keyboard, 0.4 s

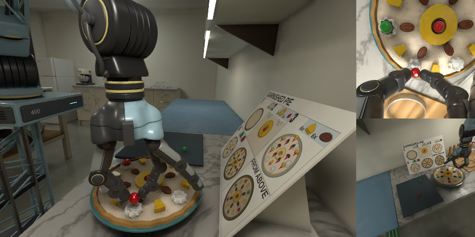R -79 213 263, 2 100 1, 96 -3 29, 13, tips 0 -20 176, 30 115 165, 0 17 178, -30 118 162. Camera 305, 1 25 97, 100 -3 0

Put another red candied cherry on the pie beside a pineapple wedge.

> a1 f7 x13
